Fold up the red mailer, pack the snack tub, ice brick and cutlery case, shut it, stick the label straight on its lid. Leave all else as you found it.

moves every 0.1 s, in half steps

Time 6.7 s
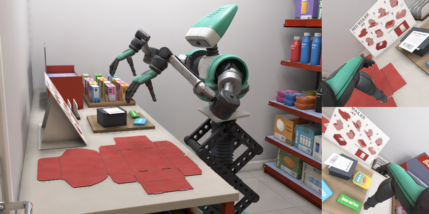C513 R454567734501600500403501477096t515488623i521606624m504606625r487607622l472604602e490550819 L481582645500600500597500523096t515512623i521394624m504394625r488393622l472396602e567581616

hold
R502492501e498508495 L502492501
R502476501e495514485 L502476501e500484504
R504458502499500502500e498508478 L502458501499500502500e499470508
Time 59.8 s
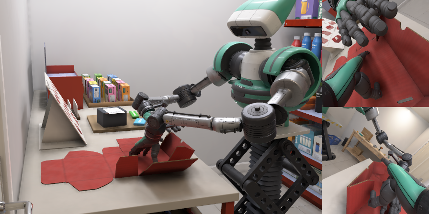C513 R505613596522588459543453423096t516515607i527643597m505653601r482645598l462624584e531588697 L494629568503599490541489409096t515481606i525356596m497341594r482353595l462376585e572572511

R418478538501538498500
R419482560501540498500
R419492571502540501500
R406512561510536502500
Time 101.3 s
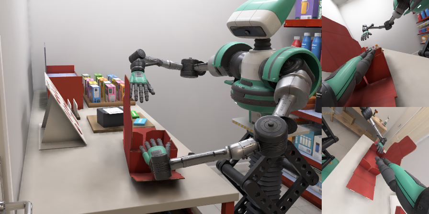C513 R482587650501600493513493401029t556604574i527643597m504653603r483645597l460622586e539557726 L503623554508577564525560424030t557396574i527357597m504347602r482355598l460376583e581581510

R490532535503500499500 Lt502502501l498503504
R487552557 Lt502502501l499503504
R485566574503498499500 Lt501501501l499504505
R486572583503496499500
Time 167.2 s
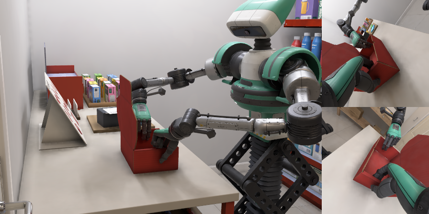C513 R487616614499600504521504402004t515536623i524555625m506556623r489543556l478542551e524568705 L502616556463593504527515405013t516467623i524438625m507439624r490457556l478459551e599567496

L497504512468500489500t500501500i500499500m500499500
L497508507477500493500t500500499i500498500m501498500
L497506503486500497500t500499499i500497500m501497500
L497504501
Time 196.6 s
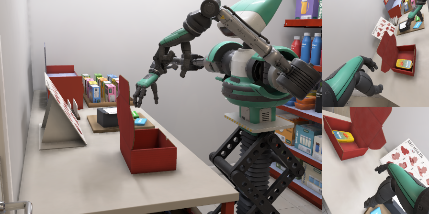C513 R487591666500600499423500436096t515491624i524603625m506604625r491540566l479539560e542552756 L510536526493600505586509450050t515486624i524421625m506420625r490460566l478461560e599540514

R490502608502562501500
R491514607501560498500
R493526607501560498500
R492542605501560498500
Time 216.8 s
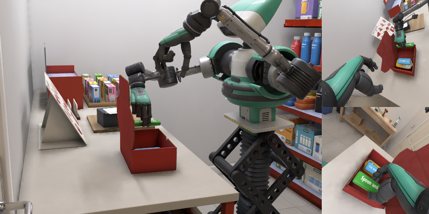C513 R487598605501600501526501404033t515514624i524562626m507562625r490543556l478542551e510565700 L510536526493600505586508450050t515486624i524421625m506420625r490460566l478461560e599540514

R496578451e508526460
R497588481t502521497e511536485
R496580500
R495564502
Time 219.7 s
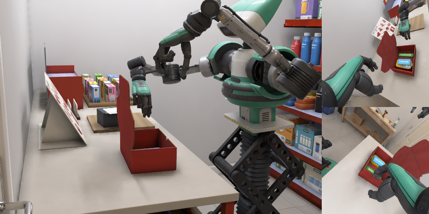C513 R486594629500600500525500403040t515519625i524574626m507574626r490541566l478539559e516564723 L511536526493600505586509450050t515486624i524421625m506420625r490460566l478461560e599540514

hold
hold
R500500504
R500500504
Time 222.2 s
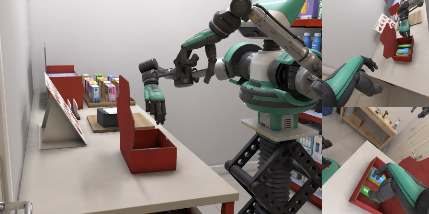C513 R500594603500600500526500403040t515519625i524574626m507574626r490541566l478539559e529564697 L525536499493600505586509450050t515486624i524421625m506420625r490460566l478461560e613540488

hold
hold
R493492521495514491500t500498500i499502500m500503500 L493498532500490500500t500495500i500504500m500504500
R484484545490530483500 L485496569499480502500m500505500
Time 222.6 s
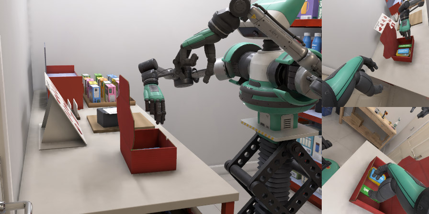C513 R499593604502600499522499403041t515519625i524575626m507575626r490541566l478540559e530564698 L524536502493600505587509452048t515485624i524422625m506421625r490460566l478461560e613540488

R476480568486542475500 L478492606498474504500t500499500i500500501m500500501
R472476579484550470500 L475490624500468504500t500494499i500502500m500502499r500500499l501500499
R470476583482554469500 L473490629501466503500t500499500i500502500m500502500r501500500l501500500
R472476584481554468500 L471492629501464503500t500495499i500504499m500504499r500500499l501500500e438478514
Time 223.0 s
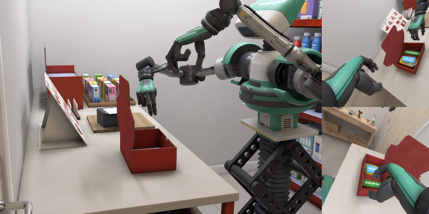C513 R494589619519597484487486402044t515517625i523576626m507577626r490541566l478540559e539564712 L519535525490599502595510472039t515479624i524425625m506425625r490460566l479461559e607539489

R472476584481554466500 L472494627500464504500t500502500i500501500m500501500r500500501
R472474584483554467500 L472492627502464505500
R473476582483554467500 L471492629503466503500t500502501m500499501
R472476579481554468500 L465492626501466503500i500499500
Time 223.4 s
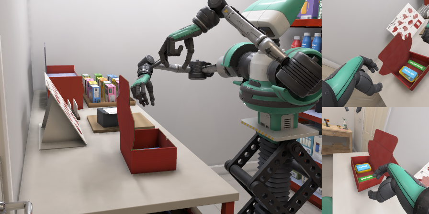C513 R490584633529589465451482415044t515517625i523576626m507577626r490541566l478540559e551559726 L513533548488599500599512494039t515480624i524426625m506426625r490460567l479461559e590533495

R461482568479552467500 L443498608499470502500e399460571
R447490550475548466500 L415500586499474502500e410464578
R423502520469544464500e489510491 L392504562501480503500e420474580
R403510493465540464500 L380508546501484503500r500500499e430482581
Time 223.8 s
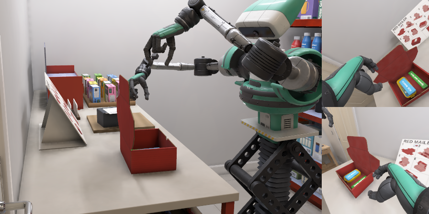C513 R478580645532570436418487445044t515517625i523576626m507577626r490541566l478539559e556556729 L497533571487599497598513515040t515480625i524425625m506426626r490460567l479461559e570525512

R398514480464538466500 L375510537501488503500
R406518477467534469500 L382516534499488502500
R421512481471530475500 L409532527499492502500
R441508485478522480500 L439544518501494503500
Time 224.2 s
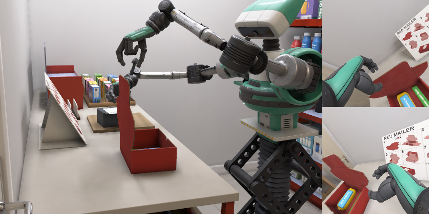C513 R458583641526545415405497469044t515517625i523576626m507577626r490541566l478540559e547565721 L473537579487599496596513523040t515480625i524425625m506426626r490460566l479461559e559524529

R468504489487514488500 L468534504
hold
hold
hold
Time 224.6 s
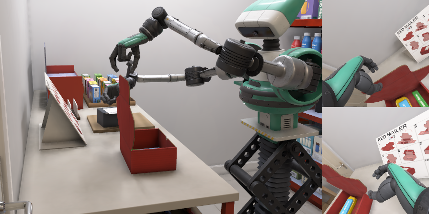C513 R454583639523539411403500475044t515517625i523576626m507577626r490541566l478540559e545566718 L469541579486599497596514525040t515480625i524425625m506426626r490460566l479461559e557526531

L500500500
hold
hold
R501498498
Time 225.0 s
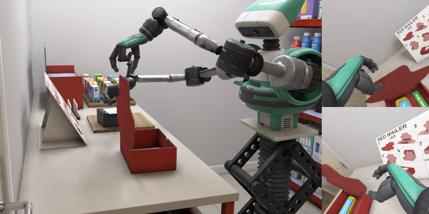C513 R454583640523539411403500475044t515517625i523576626m507577626r490541566l478539559e546566718 L469541580486599497596514525040t515480625i524425625m506426626r490460566l479461559e557526531

hold
R501498498
hold
hold
L499526497
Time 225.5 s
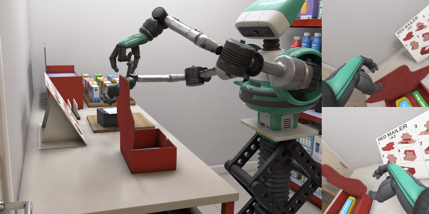C513 R454583639523539411403500475044t515517625i523576626m507577626r490541566l478539559e545566718 L469541579486599497596514525040t515480625i524425625m506426626r490460566l479461559e557526531

L498552495
L498564495
L501554498e501520487
L502532501
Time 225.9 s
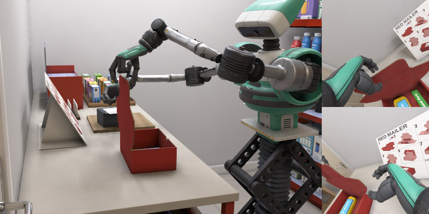C513 R454583639523539411403500475044t515517625i523576626m507577626r490541566l478539559e545566718 L469552579486599496596514525040t515480625i524425625m506426626r490460566l479461559e557532528

hold
hold
L502500501
L500500500t500497500i500502500m500503500
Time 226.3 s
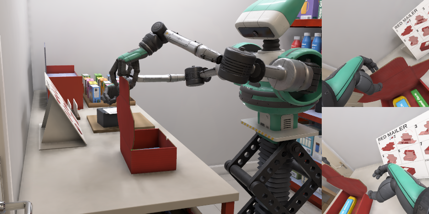C513 R454583639523539411403500475044t515517625i523576626m507577626r490541566l478539559e545566718 L469554579486599497596514525040t515480625i524425625m506426626r490460566l479461559e557532527

Lt500494500i500504500m500506500
Li500504500
Lt500495500i500504500m500506500
Lt500495500i500504500m500506500
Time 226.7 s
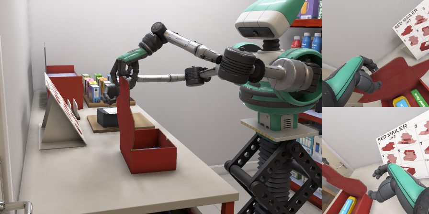C513 R454583639523539411403500475044t515517625i523576626m507577626r490541566l478539559e545567718 L469554579486599497596514525030t515475625i524429625m506431626r490460566l479461559e557532528

Lt500495500i500504500m500506500
Lt500495500i500504500m500506500
Lt500496500i500504500m500506500
Lt500495500i500504500m500506500
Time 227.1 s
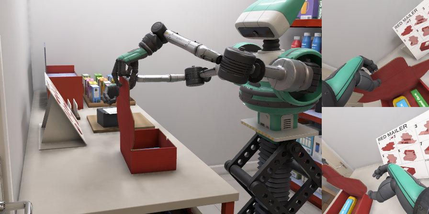C513 R454583639523539411403500475044t515517625i523576626m507577626r490541566l478539559e545567718 L469554579486599497596514525016t515468625i524435625m506440626r490460566l479461559e557532528

Lt500495499i500504500m500506499
Lt500495499i500504500m500506499
Lt500496500i500505500m500505500
Li500505500m500504500
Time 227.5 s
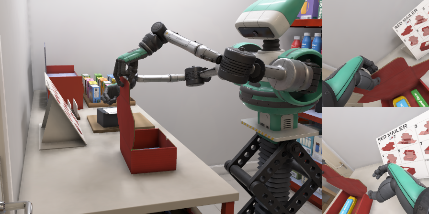C513 R454583639523539411403500475044t515517625i523576626m507577626r490541566l478539559e545567718 L469554579486599497596514525005t515463624i524440625m506446625r490460566l479461559e557532528

Lt500502500i500505500m500499500
Li500505500m500499499
Li500505500
Lt500499500i500501500m500501500
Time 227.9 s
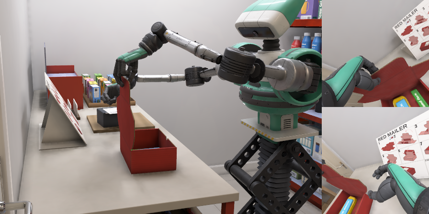C513 R454583639523539411403500475044t515517625i523576626m507577626r490541566l478539559e545567718 L469554579486599497596514525003t515465624i524447626m506446625r490460566l479461559e557532528

Lt501486496i498505497m499507497r500499499l500500499
Lt503474489i497510494m499513493r500500497l500500497
Lt504467484i496515493m498516491
Lt504469484r500500497l501500497
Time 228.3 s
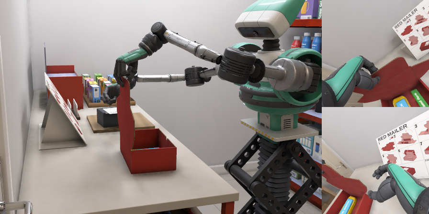C513 R454583639523539411403500475044t515517625i523576626m507577626r490541566l478539559e545567718 L469554579486599497596514525000t516460623i521448624m508448625r490460563l479461557e557532528

Lr500500497
Li501514493r500500497l501499498
Lm497515491r500500497l500500498
hold
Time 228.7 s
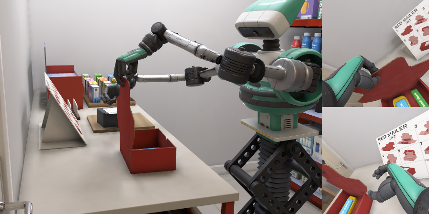C513 R454583639523539411403500475044t515517625i523576626m507577626r490541566l478539559e545567718 L469554579486599497596514525000t517461623i526449624m508449625r490460560l479460554e557532528

Lt502470484i494512494m497516490r500499497l500500498
hold
hold
L504500500498500504500i497514493r499499499l500499499
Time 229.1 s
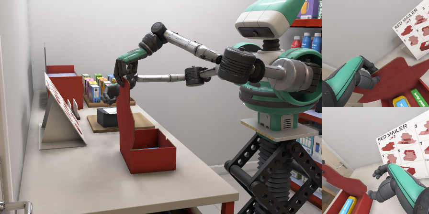C513 R454583639523539411403500475044t515517625i523576626m507577626r490541566l478539559e545567718 L469554579486599496596514525000t515460623i522448624m506448625r490459557l479460552e557532528

L518502503494500526500
L536506508486500550500
L547512511482500566500t503471485r500499499l500499499
L549520513481500572500e527524455
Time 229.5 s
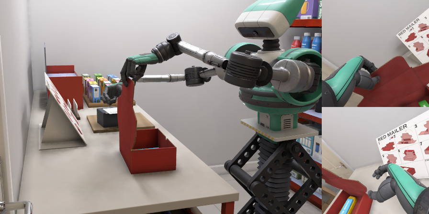C513 R454583639523539411403500475044t515517625i523576626m507577626r490541566l478539559e545567718 L473554580457590488587544522000t516459623i523447625m506448625r490458557l478459551e561535519

L549532513482502570500
L547542513483502567500
L539552511486500561500
L527562509485500557500e489548511
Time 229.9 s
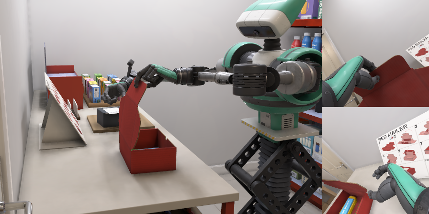C513 R455583639523539411403500475044t515517625i523576626m507577626r490541566l478539559e545566718 L482558582420556479555583515000t516457622i523446625m506446625r490458556l478459551e564542516

L513568505486500550500e485546520
L504570502486500544500e483546525
L496566500489500537500t504472486m499517491r500499500e484544528
L492566499492500531500
